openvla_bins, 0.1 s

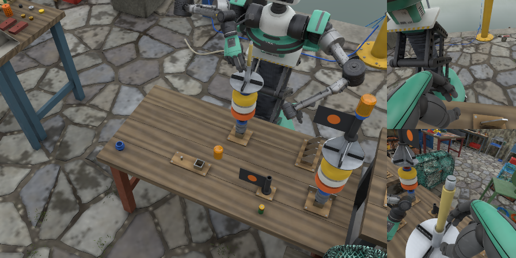R 220 -282 1604, 42 65 64, -15 74 -65, 41, tips 15 19 125, 24 75 125, 6 75 126, -10 39 63, -22 39 58. L 532 -51 1810, 48 58 66, -1 75 -66, 18, tips 15 -30 124, 23 -63 125, 6 -64 125, -10 -40 66, -21 -39 60. Base. Camera 1523, -2 -65 -76

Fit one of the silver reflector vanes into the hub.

112 129 132 128 125 130 137 128 126 128 128 130 128 128 130 128 128 128 128 128 128 128 138 135 129 129 137 138 48 128 128 128 128 128 128 128 128 128 128 128 128 128 128 128 128 128 128
